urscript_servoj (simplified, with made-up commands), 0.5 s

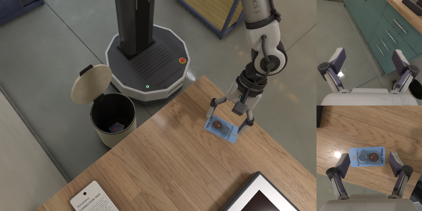R joints 122 -1 78 -38 -42 -80, 682 -330 963, 15 -42 -90, -94 -33 0, 82. L joints 125 45 118 112 -49 7, 580 317 962, 78 -53 -32, -46 -84 28, 96. Torso joints 679. Camera 710 -659 1593, -27 32 -91, 67 74 6
right: servoj([2.1268, -0.0181, 1.3537, -0.6664, -0.7287, -1.3953])
right: rq_move(36)
left: servoj([2.1864, 0.7857, 2.0519, 1.9525, -0.8560, 0.1163])
left: rq_move(0)
set_torso([0.679])

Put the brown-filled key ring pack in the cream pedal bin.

right: servoj([2.0636, -0.0340, 1.3434, -0.7027, -0.6879, -1.3526])
left: servoj([2.1872, 0.7869, 2.0531, 1.9526, -0.8556, 0.1148])
